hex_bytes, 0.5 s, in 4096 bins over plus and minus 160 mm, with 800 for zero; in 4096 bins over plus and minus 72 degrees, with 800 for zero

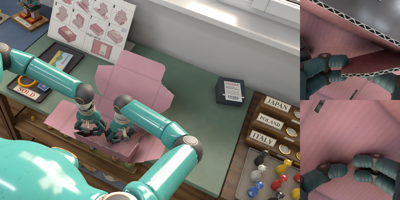R 4 1102 687, -1 100 0, -94 -1 -33, 6, tips 0 -12 126, 12 11 127, -12 12 127. L -111 1071 690, 9 100 -2, -100 9 1, 4, tips 0 11 126, 12 -10 129, -12 -10 129. Base. Camera 1861, 9 77 63, 99 -11 0

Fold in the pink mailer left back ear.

800800800800800800E5D8008008008008008008008008004B5B5D7798888FC2AAE4B8008348128007C58118007C6811800800800
